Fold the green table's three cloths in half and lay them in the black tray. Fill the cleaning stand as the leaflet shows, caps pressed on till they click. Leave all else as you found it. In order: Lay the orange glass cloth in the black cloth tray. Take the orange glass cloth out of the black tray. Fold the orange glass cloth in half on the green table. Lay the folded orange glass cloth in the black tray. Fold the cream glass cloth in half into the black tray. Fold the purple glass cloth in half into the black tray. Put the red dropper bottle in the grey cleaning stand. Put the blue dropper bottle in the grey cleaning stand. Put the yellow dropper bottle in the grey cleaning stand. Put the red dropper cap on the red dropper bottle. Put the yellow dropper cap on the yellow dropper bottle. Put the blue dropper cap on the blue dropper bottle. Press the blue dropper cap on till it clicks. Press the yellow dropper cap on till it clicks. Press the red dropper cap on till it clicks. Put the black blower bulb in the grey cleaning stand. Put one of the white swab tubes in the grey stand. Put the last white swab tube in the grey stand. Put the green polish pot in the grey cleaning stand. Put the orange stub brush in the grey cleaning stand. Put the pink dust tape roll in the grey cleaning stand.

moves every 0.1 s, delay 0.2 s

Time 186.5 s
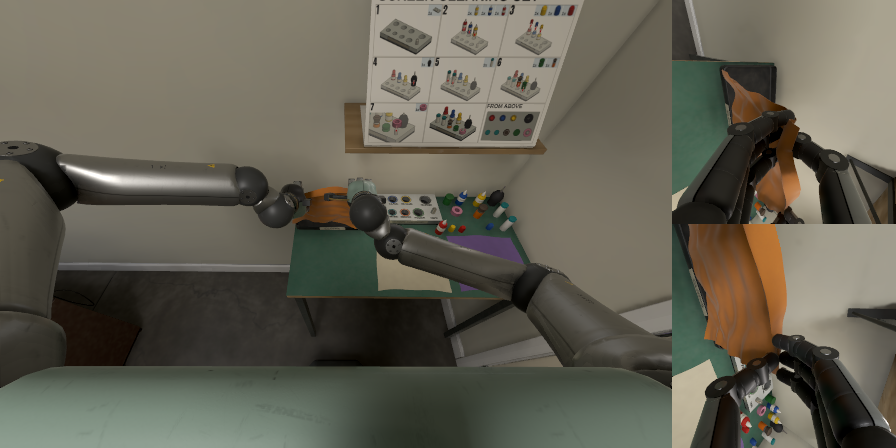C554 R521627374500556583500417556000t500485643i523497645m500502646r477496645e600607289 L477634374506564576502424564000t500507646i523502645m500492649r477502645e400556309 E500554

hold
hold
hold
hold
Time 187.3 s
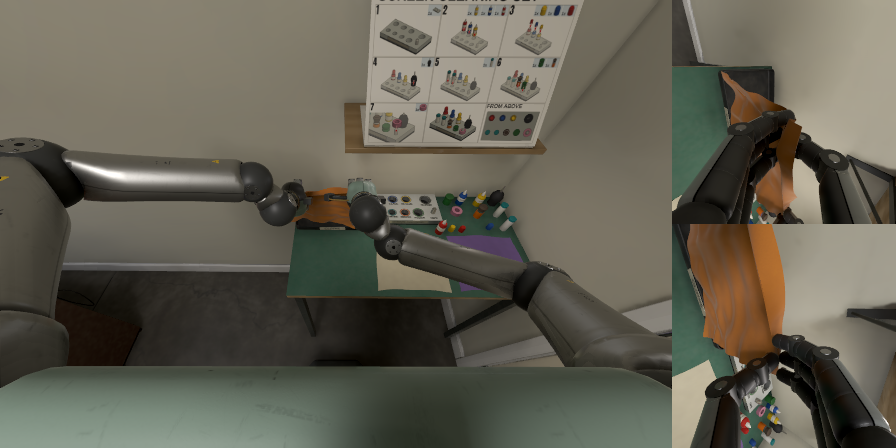C554 R520628374500556583500417556000t500486643i523497645m500502646r477496645e600607290 L477632374504564576504423564000t500507646i523502645m500492649r477502645e401556310 E500554

hold
hold
hold
hold
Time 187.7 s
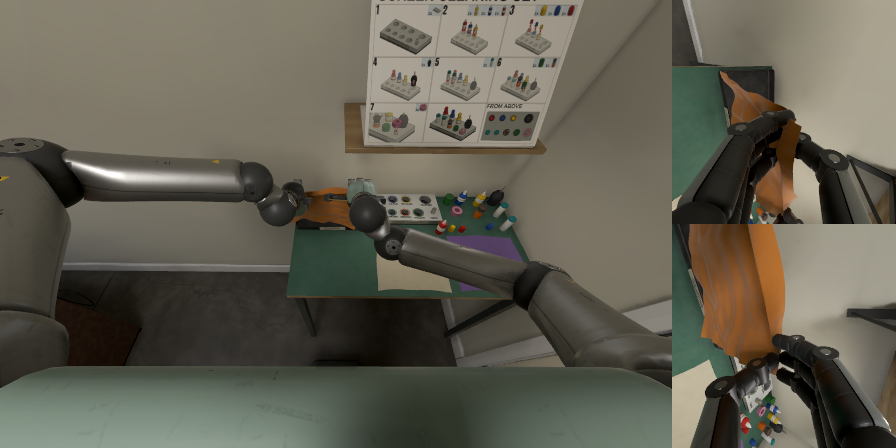C554 R520628374500556583500417556000t500486643i523497645m500502646r477496645e600607290 L477633374504564576504423564000t500507646i523502645m500492649r477502645e401556310 E500554

hold
R500500503501500500500 L501501504
R500502508502500500500 L501503509500499500500
R500503514503500500500 L500505514
R500503518505500500500 L500506518500499500500
R500504519505500500500 L501506520e510499505
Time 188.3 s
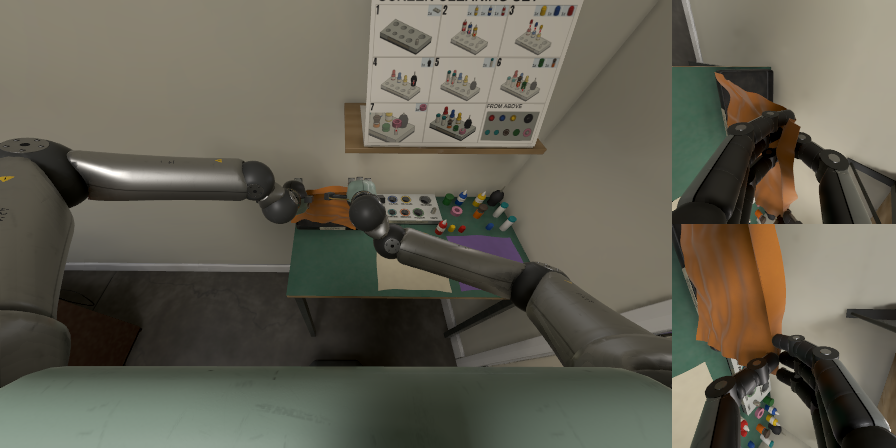C554 R520628377500554584500416554000t500486643i523497645m500502646r477496645e600607290 L477634377504564576503424564000t500507646i523502645m500492649r477502645e402556310 E500554

R500504519505500500500e495500504 L501506519501499500500
R500504518505500500500 L501505519
R501504518505500500500 L501506519500499500500
R500504518504500500500 L500506519
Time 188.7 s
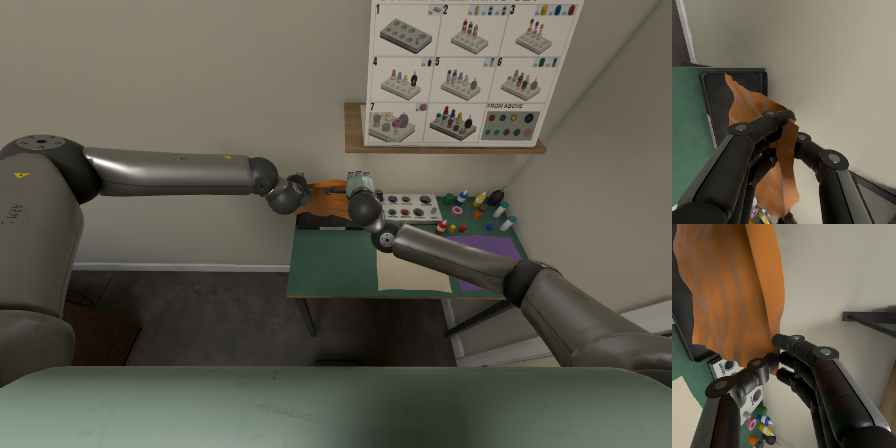C554 R520630386500548588500412548000t500486643i523497645m500502646r477496645e597607291 L477637386502564577502423564000t500507646i523502645m500492649r477502645e406556312 E500554

R500504518504500500500 L500506519500499500500
R500504519504500500500 L500506519
R501504519503500500500 L501506519
R500504518503499500500 L501506519500499500500
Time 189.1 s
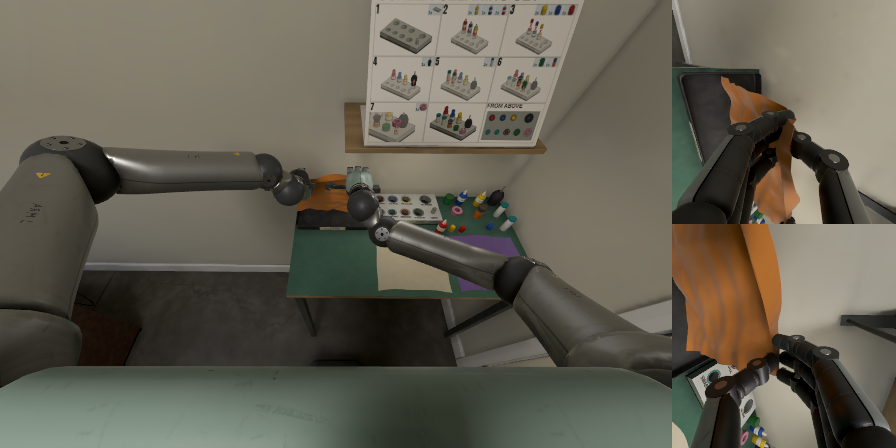C554 R520632395500543590500410543000t500486643i523497645m500502646r477496645e594607292 L477640396501564577501423564000t500507646i523502645m500492649r477502645e410558314 E500554

R501505518503499500500 L500506519
R501505518503500500500 L501506519
R500504518 L500506518500500500500
R500505517e489497507 L500506517499500500500
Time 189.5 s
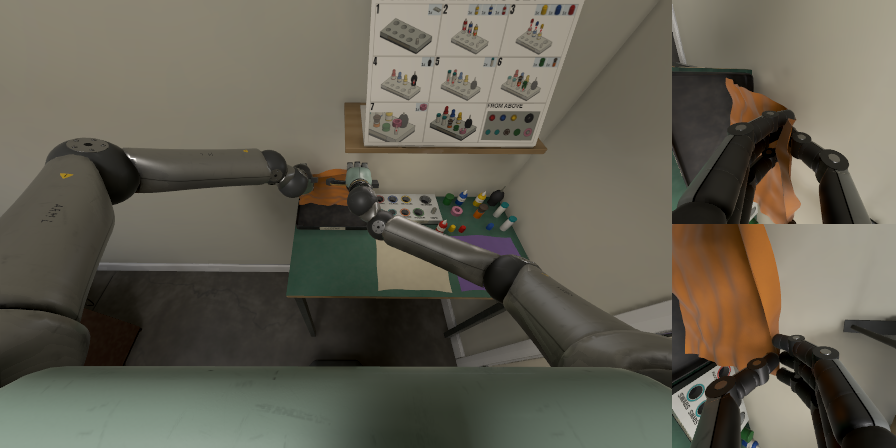C554 R521635404500539592500408539000t500486643i523497645m500502646r477496645e590608294 L477643405500565576500424565000t500507646i523502645m500492649r477502645e415560315 E500554

R500505514 L500505515498500500500
R501503510 L500504510
R500502506 L500502506499500500500
R500500502 L500500503
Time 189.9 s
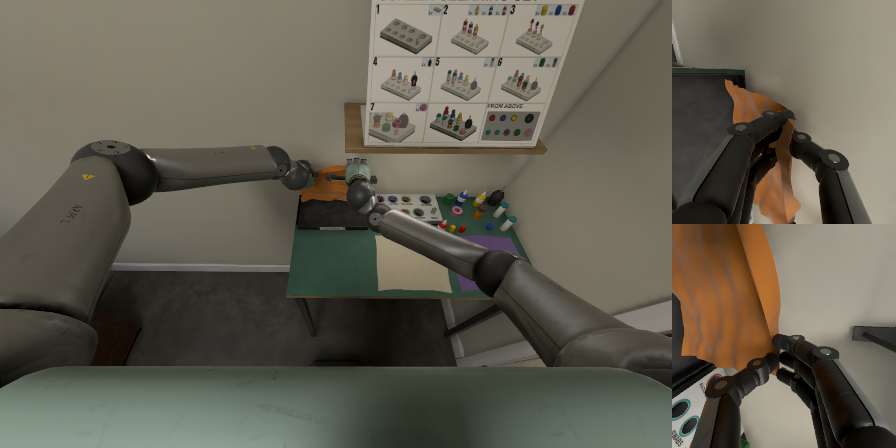C554 R521638411500538593500407538000t500486643i523497645m500502646r477496645e586607296 L477646412500566575500425566000t500507646i523502645m500492649r477502645e420562317 E500554

hold
hold
hold
hold
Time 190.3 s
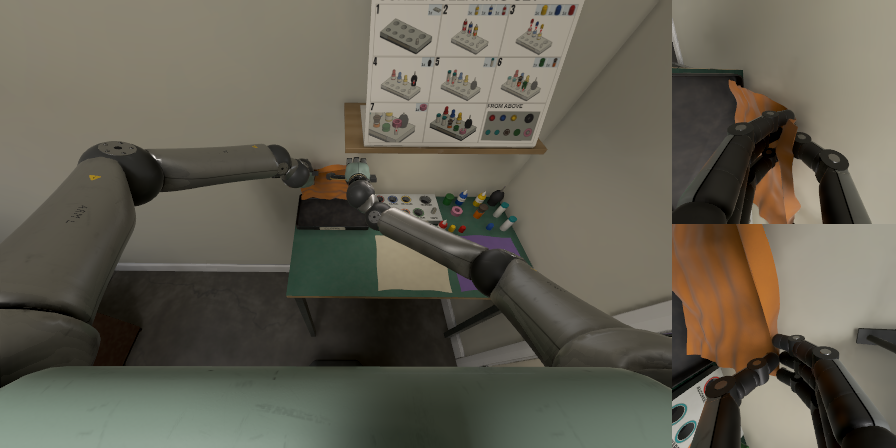C554 R520638413500538593500407538000t500486643i523497645m500502646r477496645e585607296 L477647414500567574500426567000t500507646i523502645m500492649r477502645e422563317 E500554

hold
hold
hold
hold
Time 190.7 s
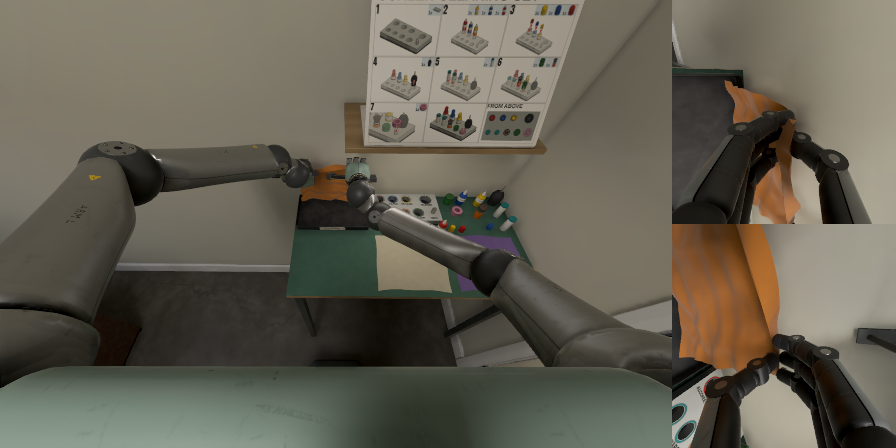C554 R520638413500538593500407538000t500486643i523497645m500502646r477496645e585607296 L477647414500567574500426567000t500507646i523502645m500492649r477502645e422563317 E500554

hold
hold
hold
hold
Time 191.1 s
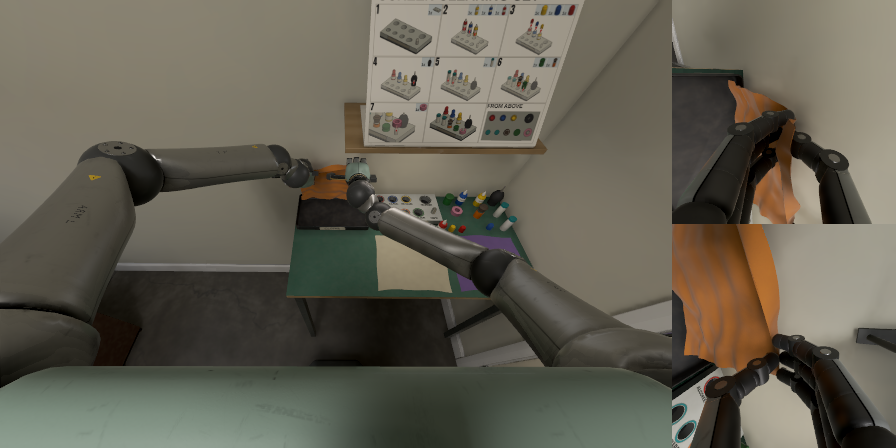C554 R520638413500538593500407538000t500486643i523497645m500502646r477496645e585607296 L477647414500567574500426567000t500507646i523502645m500492649r477502645e422563317 E500554

hold
hold
hold
hold
